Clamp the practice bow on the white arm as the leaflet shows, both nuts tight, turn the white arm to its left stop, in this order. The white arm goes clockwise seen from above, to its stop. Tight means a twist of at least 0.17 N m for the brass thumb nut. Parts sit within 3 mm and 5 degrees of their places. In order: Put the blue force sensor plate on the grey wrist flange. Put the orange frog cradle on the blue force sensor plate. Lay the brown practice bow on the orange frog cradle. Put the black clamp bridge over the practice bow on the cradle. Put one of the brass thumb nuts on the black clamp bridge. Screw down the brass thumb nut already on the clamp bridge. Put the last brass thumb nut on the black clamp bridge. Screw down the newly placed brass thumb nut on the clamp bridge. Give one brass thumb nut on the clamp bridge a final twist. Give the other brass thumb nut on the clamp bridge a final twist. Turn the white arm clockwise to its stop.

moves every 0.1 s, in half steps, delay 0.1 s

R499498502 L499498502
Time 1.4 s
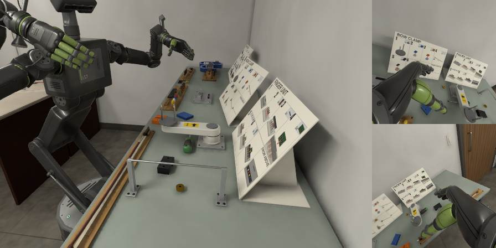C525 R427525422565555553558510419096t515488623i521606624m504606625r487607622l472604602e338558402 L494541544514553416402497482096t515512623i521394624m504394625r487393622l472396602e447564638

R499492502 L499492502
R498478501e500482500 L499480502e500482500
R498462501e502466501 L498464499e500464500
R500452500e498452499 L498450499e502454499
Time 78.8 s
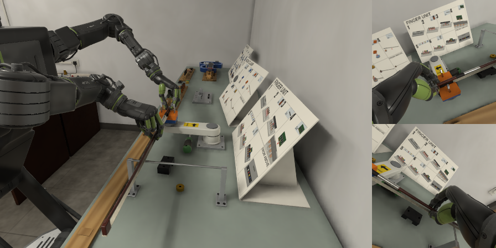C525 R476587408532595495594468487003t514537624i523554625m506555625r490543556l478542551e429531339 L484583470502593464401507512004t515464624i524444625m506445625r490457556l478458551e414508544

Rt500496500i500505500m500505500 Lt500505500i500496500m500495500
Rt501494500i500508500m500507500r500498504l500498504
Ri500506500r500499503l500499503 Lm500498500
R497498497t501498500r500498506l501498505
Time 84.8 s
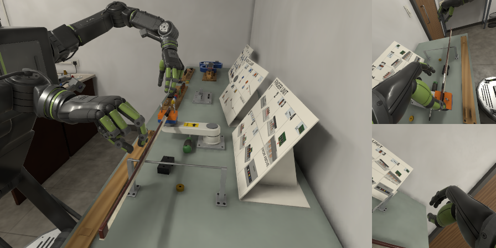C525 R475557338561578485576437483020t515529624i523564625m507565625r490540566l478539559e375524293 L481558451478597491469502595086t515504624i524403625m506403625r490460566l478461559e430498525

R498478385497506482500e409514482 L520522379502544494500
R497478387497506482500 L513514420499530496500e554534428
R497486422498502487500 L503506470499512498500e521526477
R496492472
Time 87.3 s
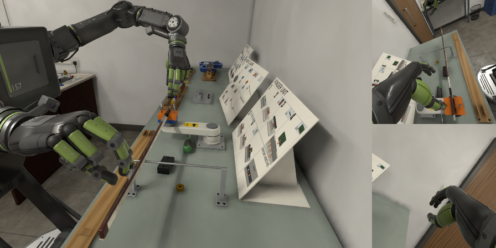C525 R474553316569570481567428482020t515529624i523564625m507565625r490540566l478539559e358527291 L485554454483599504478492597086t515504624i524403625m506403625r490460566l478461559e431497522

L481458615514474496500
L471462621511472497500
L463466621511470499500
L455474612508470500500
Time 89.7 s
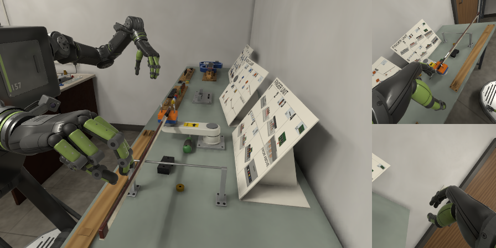C525 R474553316569570481568428482020t515529624i523564625m507565625r490540566l478539559e359526291 L457554492489598486422500563086t515504624i524403625m506403625r490460566l478461559e394548552

hold
hold
L498498499
L499498498
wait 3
L505504483500506500500
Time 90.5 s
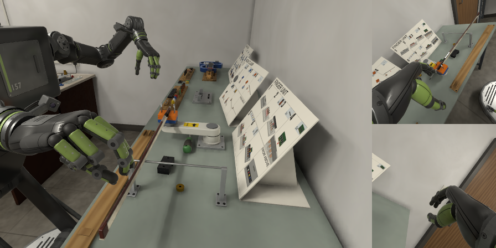C525 R474553316569570481568428482020t515529624i523564625m507565625r490540566l478539559e359526291 L457554491489598486422500563086t515504624i524403625m506403625r490460566l478461559e394548552

L513510462500514500500e531494492
L522516438500522500500e568524467
L530522417500530500500e593550444
L536524402500534500500
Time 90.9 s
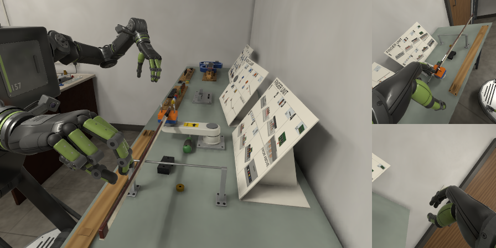C525 R474553316569570481567428482020t515529624i523564625m507565625r490540566l478539559e359526291 L461557482487598488431500572086t515504624i524403625m506403625r490460566l478461559e407552546

L539526395500538500500
L540528391499540498500
L539528393499540498500
L539528395501540498500
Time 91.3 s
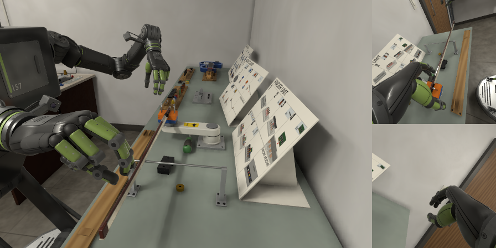C525 R474553316569570481568429482020t515529624i523564625m507565625r490540566l478539559e359526291 L470563459484598492454500589086t515504624i524403625m506403625r490460566l478461559e427560526

L539530395500540500500
L538530397498538499500
L538528397499538498500
L539530395499538498500
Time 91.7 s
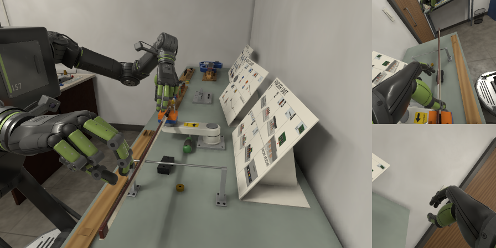C525 R474553315569570481568428482020t515529624i523564625m507565625r490540566l478539559e359526291 L478569436482598498483499599086t515504624i524403625m506403625r490460566l478461559e441560503

L538532398499538498500
L532536409498536499500
L527540427498534499500
L517540457499526498500
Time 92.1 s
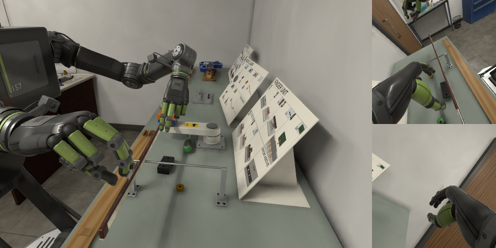C525 R474553315569570481568428482020t515529624i523564625m507565625r490540566l478539559e359526291 L486577414482598503512499599086t515504624i524403625m506403625r490460566l478461559e447553479

L506534485499516498500
L502520501498508499500
L499506504498502499500
hold
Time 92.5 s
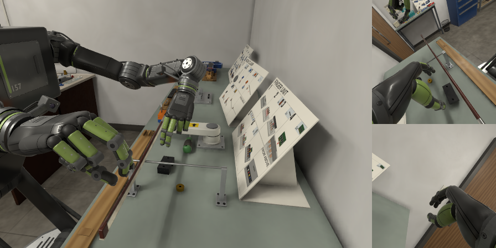C525 R474553316569570481567428482020t515529624i523564625m507565625r490540566l478539559e359526291 L488583410482598505523500597086t515504624i524403625m506403625r490460566l478461559e447553474

hold
hold
Le504486507
Le510472517
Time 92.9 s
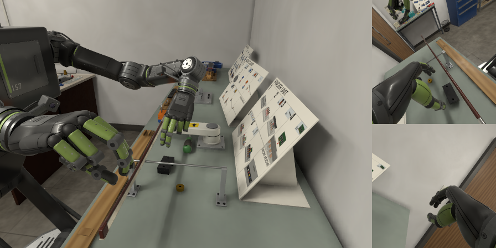C525 R474553315569570481567428482020t515529624i523564625m507565625r490540566l478539559e359526291 L488583410483598504523500597086t515504624i524403625m506403625r490460566l478461559e448552475

Le511464520
Le510464517
L499496502e509462513
L499496502e508464509
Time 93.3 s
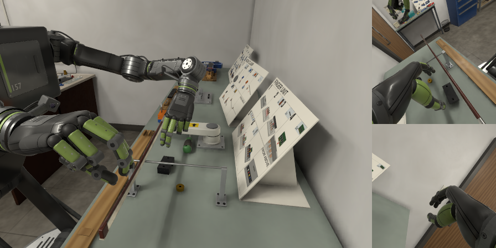C525 R474553316569570481567428482020t515529624i523564625m507565625r490540566l478539559e359526291 L488583410483598505523500597086t515504624i524403625m506403625r490460566l478461559e450544479

Le506464508
Le504464507
Le503464505
L499496504501500498500e504460501
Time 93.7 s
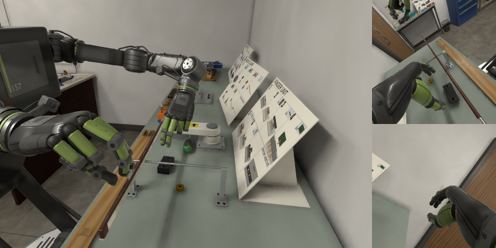C525 R474553315569570481568428482020t515529624i523564625m507565625r490540566l478539559e359526291 L488583410482598504523500597086t515504624i524403625m506403625r490460566l478461559e451536481

Le502462499
Le501464496
L499498502498500499500e502464492
Re501498502 Le501470490
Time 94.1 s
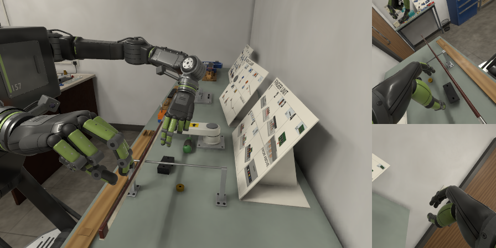C525 R474553315569570481567428482020t515529624i523564625m507565625r490540566l478539559e359526291 L488583410483598505523499597086t515504624i524403625m506403625r490460566l478461559e452528481

hold
hold
hold
L497498503
hold
